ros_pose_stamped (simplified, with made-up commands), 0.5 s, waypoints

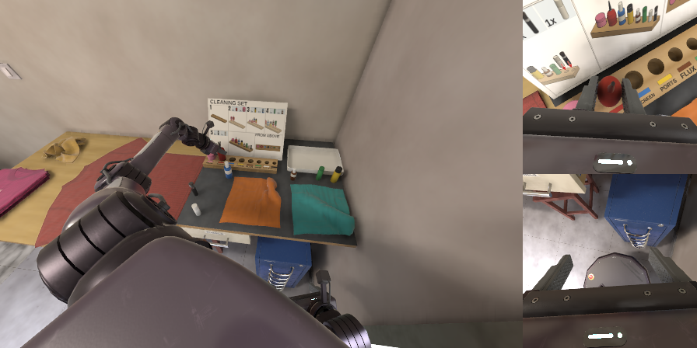R 243 26 46, 20 52 -83, 73 -65 -23, 110. L 529 638 76, 63 -5 -78, -8 -100 0, 32. Base. Head 38 48. Camera 115 52 669, 52 41 -75, 62 -79 0
right_pose: {position: {x: 0.2426, y: 0.0264, z: 0.0459}, orientation: {x: -0.885, y: -0.363, z: -0.202, w: 0.210}}
right_gripper: {position: 0.1100}
left_pose: {position: {x: 0.5291, y: 0.6379, z: 0.0763}, orientation: {x: 0.942, y: -0.037, z: 0.333, w: 0.012}}
left_gripper: {position: 0.0322}
base: {forward: 0.0000, left: 0.0000, turn_left: 0.000}
head: {pan: 0.667, tilt: 0.841}

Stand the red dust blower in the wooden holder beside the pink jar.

right_pose: {position: {x: 0.2426, y: 0.0270, z: 0.0459}, orientation: {x: -0.884, y: -0.364, z: -0.206, w: 0.208}}
left_pose: {position: {x: 0.5298, y: 0.6353, z: 0.0634}, orientation: {x: 0.942, y: -0.036, z: 0.334, w: 0.011}}
left_gripper: {position: 0.0307}
base: {forward: -0.0002, left: 0.0001, turn_left: 0.000}
